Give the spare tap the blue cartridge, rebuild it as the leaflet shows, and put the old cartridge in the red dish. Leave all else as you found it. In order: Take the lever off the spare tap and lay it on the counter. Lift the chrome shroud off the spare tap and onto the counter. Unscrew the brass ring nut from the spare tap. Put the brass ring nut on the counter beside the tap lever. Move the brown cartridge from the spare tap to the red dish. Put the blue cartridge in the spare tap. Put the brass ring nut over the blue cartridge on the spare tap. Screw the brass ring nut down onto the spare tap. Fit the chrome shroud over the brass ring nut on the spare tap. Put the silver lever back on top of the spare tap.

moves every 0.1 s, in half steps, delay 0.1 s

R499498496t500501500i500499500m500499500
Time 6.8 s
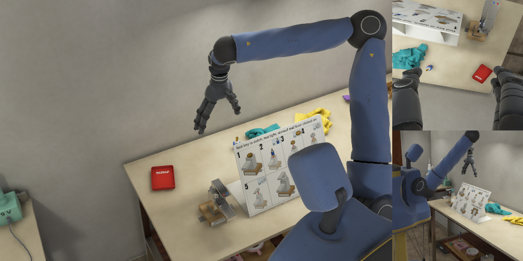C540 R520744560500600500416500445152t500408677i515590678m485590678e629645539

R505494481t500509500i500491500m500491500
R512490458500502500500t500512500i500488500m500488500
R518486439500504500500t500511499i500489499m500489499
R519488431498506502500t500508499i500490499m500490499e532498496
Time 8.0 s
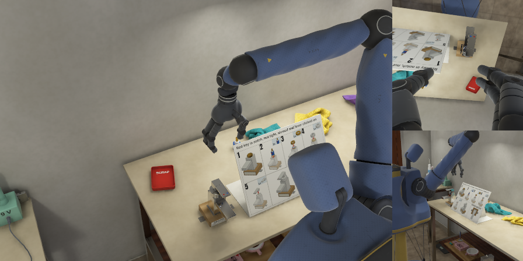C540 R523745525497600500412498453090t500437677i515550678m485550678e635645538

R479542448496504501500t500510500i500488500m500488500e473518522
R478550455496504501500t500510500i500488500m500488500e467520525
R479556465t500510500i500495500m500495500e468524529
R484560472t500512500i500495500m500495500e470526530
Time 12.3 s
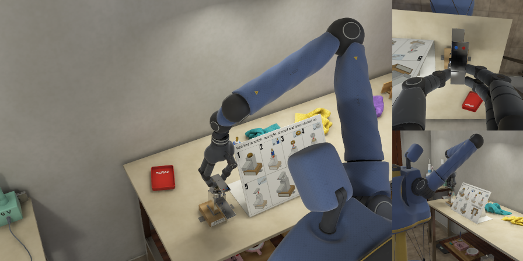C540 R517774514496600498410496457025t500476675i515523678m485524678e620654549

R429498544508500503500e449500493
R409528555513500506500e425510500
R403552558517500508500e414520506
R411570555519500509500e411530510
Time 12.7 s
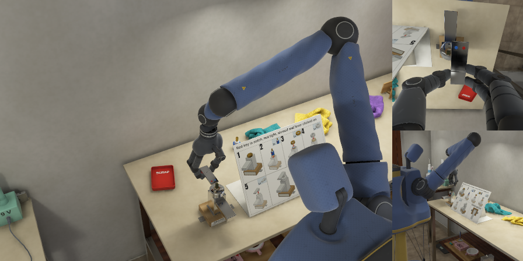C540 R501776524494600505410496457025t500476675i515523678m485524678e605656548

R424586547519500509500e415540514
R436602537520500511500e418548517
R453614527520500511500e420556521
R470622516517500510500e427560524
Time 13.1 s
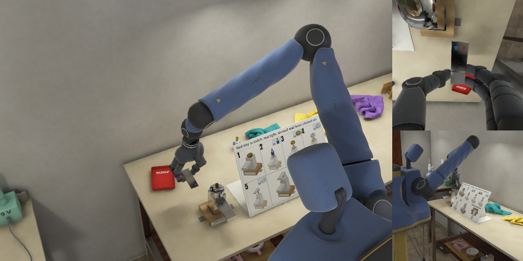C540 R486795534488598518410497457025t500476675i515523678m485524678e587664550

R483614506513500508500e437562523
R494598499e450558521
R499574496505500503500
R501548496
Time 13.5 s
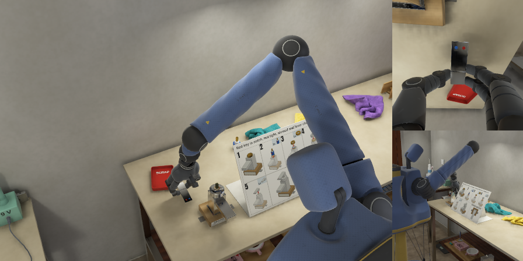C540 R482817536484596525410497457025t500476675i515523678m485524678e576675554

R501526496
hold
hold
hold
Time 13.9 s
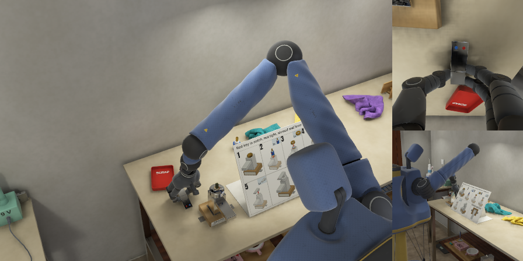C540 R482822536484595525410496457025t500476675i515523678m485524678e574678555

hold
Rt500519493i500485495m500484495
Rt500499500i500499500m500499500
R502496498t500499500i500501500m500501500
Rt500498500i500503500m500503500
Rt500498500i500503500m500504500
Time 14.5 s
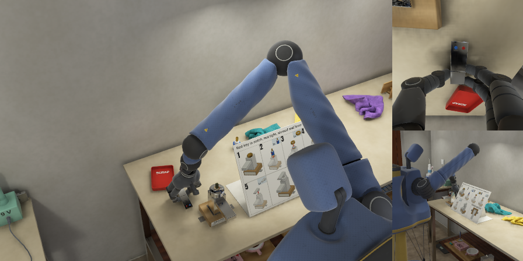C540 R482822536484595525410496457029t500474676i515525678m485526678e575677555

R499492496t500492500i500508500m500508500
R497466496t500482500i500516500m500515500
R499434496i500515500m500514500e526464486
R507402493498502498500e544446480
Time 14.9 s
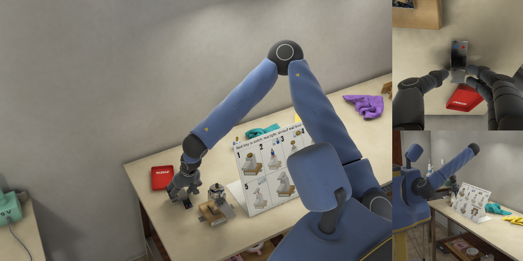C540 R482818536484595525410496457052t500462676i515536678m485536678e577674553

R518386485493504495500t500496501e556440478
R537386475487508492500m500502500e566446483
R556398464482510488500i500501500e573454488
R570410454480510489500e578462491
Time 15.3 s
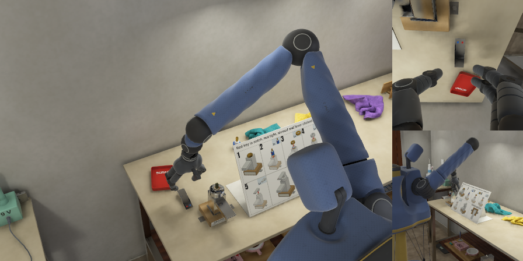C540 R488796533488597520408497460066t500455677i515543678m485543678e591661549

R580420449480510487500e580470497
R587432444480512487500e583478501
R591446441480510489500e581488505
R580468447485508490500e568498509
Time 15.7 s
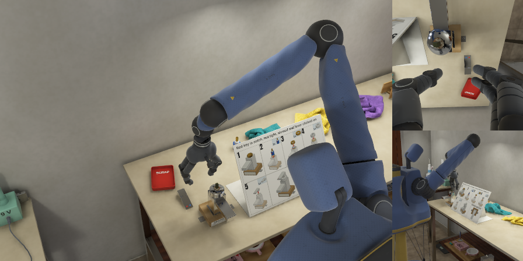C540 R505781522496600507405499468066t500455677i515543678m485543678e609656548

R563496459489506493500e544508514
R535534475493504495500e511522523
R513560488495502497500e486534530
R501564494e476536528
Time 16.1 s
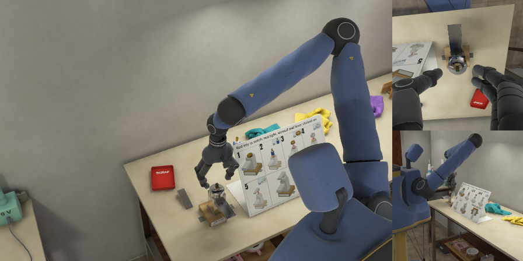C540 R517783515499600501404500471066t500455677i515543678m485543678e612659552

R499548496e481528523
R501524496e492516513
hold
hold
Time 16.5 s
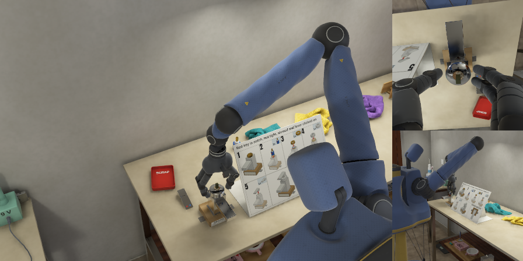C540 R517792515500600500404500471066t500455677i515543678m485543678e609662554

hold
Rt500505500i500496500m500496500
Rt500512500i500488500m500488500
Rt500513500i500488500m500488500
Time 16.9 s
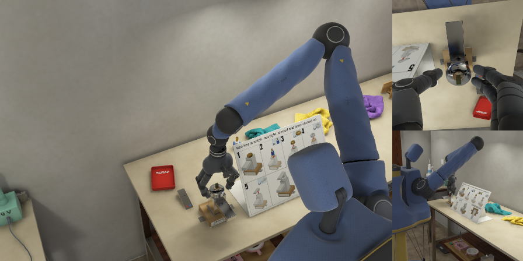C540 R517791515500600500404500471062t500457677i515542678m485542678e610662554

Rt500511500i500489500m500489500
Rt500510497i500493498m500493498
Rt500524491i500482494m500482494
Rt500538483i500472490m500471490
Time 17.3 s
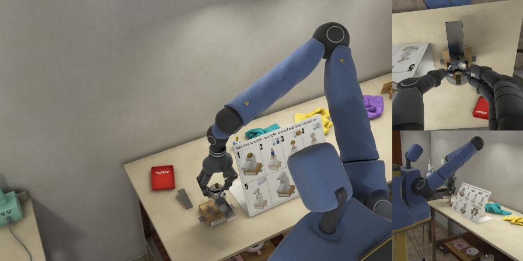C540 R517791515500600500404500471048t500465677i515535678m485535678e610662554

Rt500538483i500471490m500471490
Rt500539483i500469490m500468490
R499490496m500468489
R499482496
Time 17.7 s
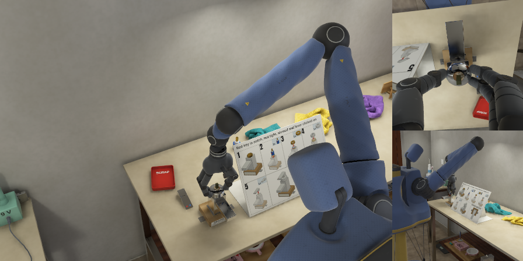C540 R517791515500600500404500471046t500466676i515535678m485535678e610662554

R499476496i500468490
R500474498
R498456498
R498434498e525472478
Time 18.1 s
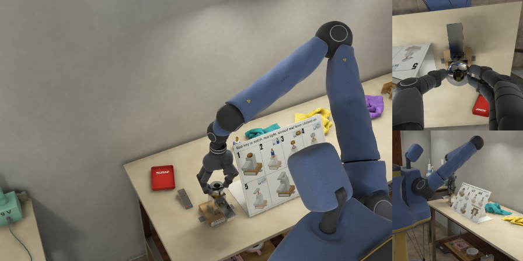C540 R517785515500600500404500471046t500466676i515535678m485535678e612660553

R495420495e528464470
R490420489e518466469
R470450474500502498500e483480476
R448488459500504498500e442494486
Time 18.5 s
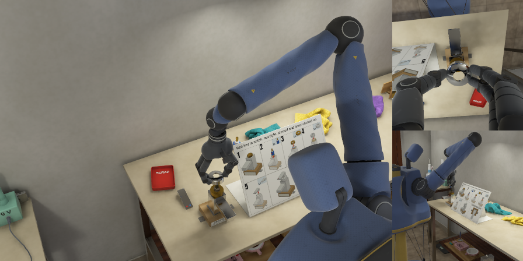C540 R514771513500600500404500472046t500466676i515535678m485535678e615653546

R426532446500506498500e406510495
R419558436500508500500e387524499
R421578436500508500500e381538502
R427586441500508502500e385546504
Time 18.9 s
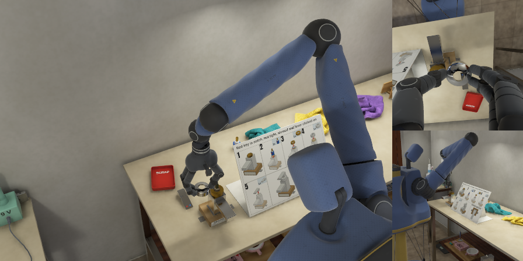C540 R499781501501600500403501476046t500466676i515535678m485535678e592656544

R436598446500510502500e390556507
R445604453500510502500e396564510
R459612463500508502500e407572515
R472612476500506502500e424572518
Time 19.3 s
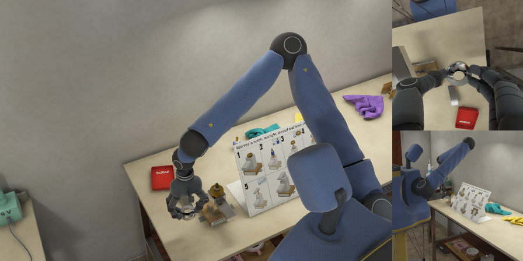C540 R487803492501600500401502483046t500466676i515535678m485535678e569668544

R486602486e444566520
R495584493500502502500e463556521
R499556496e478540517
R502534498e487526512
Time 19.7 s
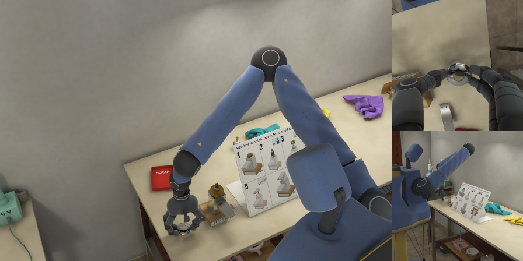C540 R485821490501600500401501485046t500466676i515535678m485535678e559679547

R499516496500500502500e497514508
Re501506506
R500500498
hold
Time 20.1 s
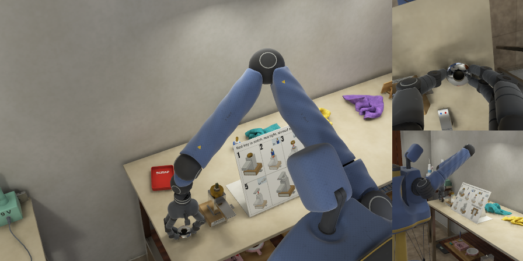C540 R485823490500600500401500485046t500466676i515535678m485535678e558681548

Rt500530489i500476493m500476493
Rt500510497i500491498m500491498
R499498496t500499500i500501500m500501500
Rt500498500i500502500m500502500
Rt500498500i500503500m500503500
R502496498
R500490498t500499500i500502500m500502500
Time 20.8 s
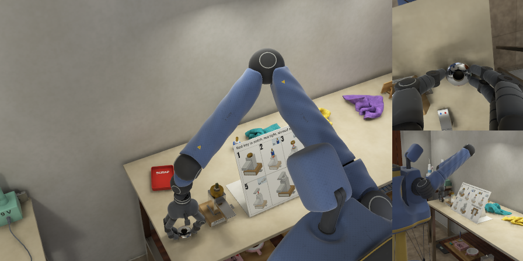C540 R485823490500600500401500485053t500462676i515538678m485538678e559681548

R500464498i500501500m500501500
R500432498t500499500e531462492
R502398500500502500500t500499500e548442485
R508380503500504500500t500498500e560432482
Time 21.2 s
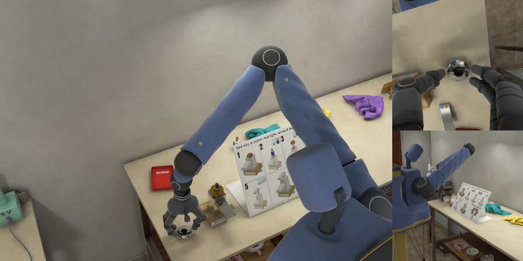C540 R485814490500600500401500485055t500462676i515539678m485539678e565673546

R520370513500508500500e577432487
R534378526500508498500e588438492
R552392541500510498500e603450502
R570408553500510498500e614462511
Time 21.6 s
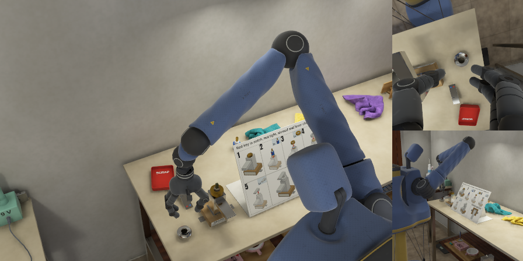C540 R491788494500600500401500490056t500460676i515539678m485539678e584659544

R585432563500510498500e622476520
R594456570500510498500e623488526
R590486564500508498500e605504528
R574512554502506498500e579516530
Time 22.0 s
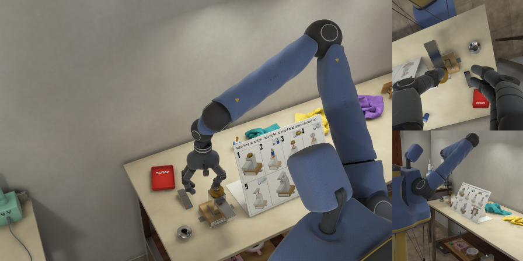C540 R508776508499600499400499497056t500460676i515539678m485539678e609656549

R545546532502504498500e532530530
R520568513e496536531
R502568502e477534525
R499552496e479528521
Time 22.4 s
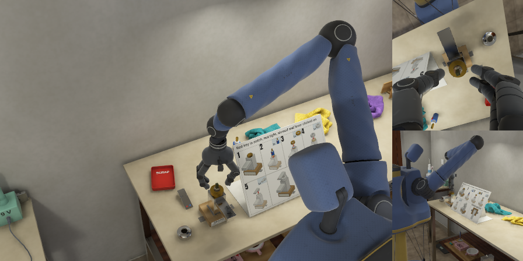C540 R517786515500600500400500499056t500460676i515539678m485539678e611662555

R501528496e490518514
hold
hold
hold
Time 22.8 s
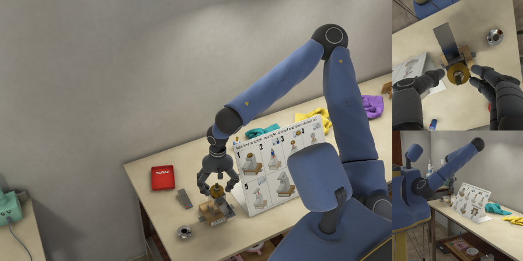C540 R517791515500600500400500499056t500460676i515539678m485539678e610664556

Rt500504500i500496500m500496500
Rt500511500i500488500m500488500
Rt500511500
Rt500501500i500499500m500499500
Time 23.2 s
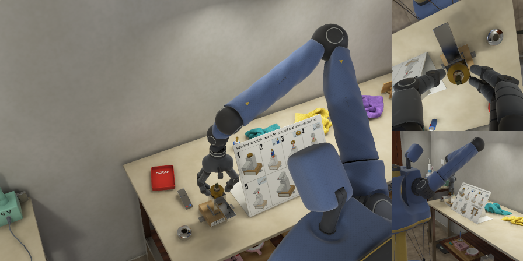C540 R517791515500600500400500499044t500466676i515532678m485533678e609664556

Rt500513496i500491497m500491497
Rt500527489i500480493m500479493
Rt500537483i500471489m500471489
R497496496500496500500i500473490
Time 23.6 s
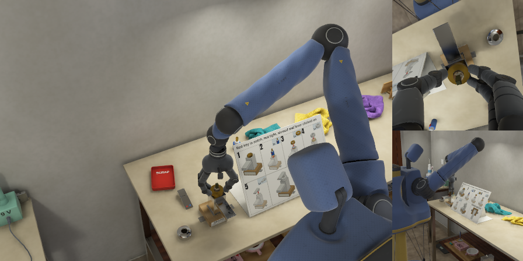C540 R517791515500600500400500499040t500469676i515531677m485531677e610664556

R497496496500476500500t500537484i500471490m500470490
R498496498500452500500t500536484
R498496498500426500500e501490492
R498496498500408500500
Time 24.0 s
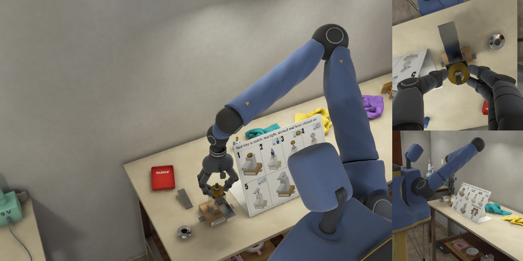C540 R517791515500600500403500476039t500469675i515530677m485530677e610663555

R498496498500398500500e501486490
R496496499500398500500
R495496497500396500500e500486488
R495496497500396500500
